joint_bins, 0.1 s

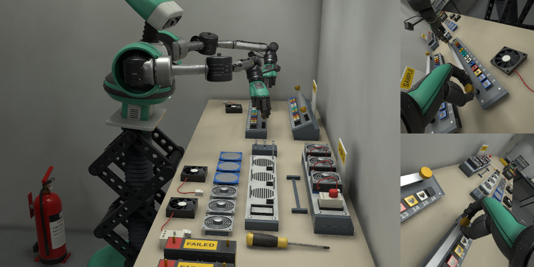R joints 97 -7 -97 68 70 -115 147, 494 56 952, 7 0 -100, 27 -96 2, 17, tips 15 29 125, 25 60 126, 7 62 125, -10 43 56, -22 42 51. L joints 101 59 -108 46 137 -97 -112, 494 456 953, -1 -2 -100, 13 99 -3, 17, tips 16 -29 124, 24 -61 125, 6 -62 125, -10 -43 56, -22 -42 51. Torso joints 257. Base. Camera 480 -1926 1509, -12 94 -31, 99 12 -1

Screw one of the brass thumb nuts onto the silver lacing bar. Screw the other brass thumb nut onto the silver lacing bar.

129 128 129 128 128 127 128 5 129 128 128 127 127 128 128 128 128 128 128 128 128 128 128 125 117 128 112 123 115 110 5 128 128 128 128 128 128 128 128 128 128 128 128 128 128 128 128 128 128 128
